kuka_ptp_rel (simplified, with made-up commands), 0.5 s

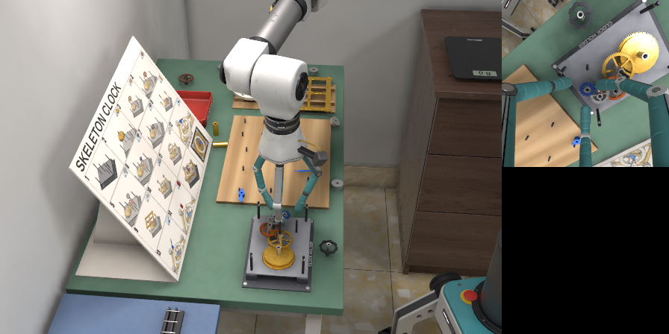R joints 97 16 -101 73 -84 82 -134, 586 28 58, -3 0 -100, 98 17 -3, 39, tips 0 -28 199, 19 12 198, -24 14 200. Torso joints 302. Base. Camera 770 931 946, -10 -76 -65, -99 15 -2

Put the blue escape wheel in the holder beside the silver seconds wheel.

PTP_REL {A1 2.40, A2 -0.66, A3 1.12, A4 2.69, A5 1.12, A6 1.77, A7 7.92}
GRIP(55.2)
SET_index({index_x 5.0, index_y 2.4, index_z 1.2})
